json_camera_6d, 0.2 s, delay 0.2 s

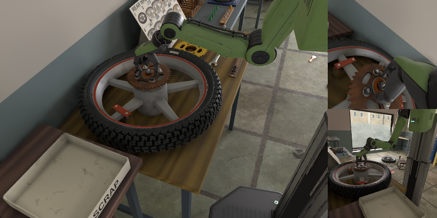R -62 -143 1010, 6 70 71, -91 -25 33, 32, tips 15 14 124, 15 79 125, 7 43 74, -10 40 66. Base. Camera 777, -6 -71 -70
{"arm": {"position": [-0.062, -0.143, 1.010], "rotation": [-0.413, 0.667, -0.620, -0.909, -0.253, 0.332], "gripper": 0.032, "thumb": [0.015, 0.014, 0.124], "index": [0.015, 0.079, 0.125], "middle": [0.007, 0.043, 0.074], "ring": [-0.010, 0.040, 0.066]}, "base": [0.000, 0.000, 0.000]}

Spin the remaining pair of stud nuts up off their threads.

{"arm": {"position": [-0.068, -0.135, 1.005], "rotation": [-0.406, 0.655, -0.637, -0.912, -0.250, 0.324], "gripper": 0.031, "thumb": [0.014, 0.015, 0.124], "index": [0.015, 0.079, 0.125], "middle": [0.007, 0.043, 0.074], "ring": [-0.010, 0.040, 0.066]}, "base": [0.000, 0.000, 0.001]}
